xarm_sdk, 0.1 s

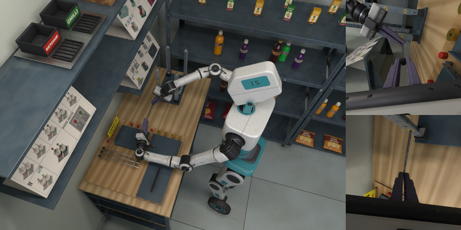R 687 34 117, 49 11 -86, -84 -19 -50, 5. L 649 194 115, 41 -91 -5, -25 -6 -97, 17. Base. Camera -24 976 1727, 28 -47 -83, -87 -50 -1
right.set_servo_cartesian([686.7, 34.0, 116.9, -149.8, -0.1, -77.4])
right.set_gripper_position(33)
left.set_servo_cartesian([649.3, 194.1, 114.6, -93.0, -14.8, -154.9])
left.set_gripper_position(111)
base.move(0.0, 0.0, 0.0)

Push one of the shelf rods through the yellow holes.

right.set_servo_cartesian([686.5, 34.1, 117.1, -149.8, -0.1, -77.3])
right.set_gripper_position(146)
left.set_servo_cartesian([649.2, 194.0, 114.8, -93.0, -14.8, -154.9])
left.set_gripper_position(0)
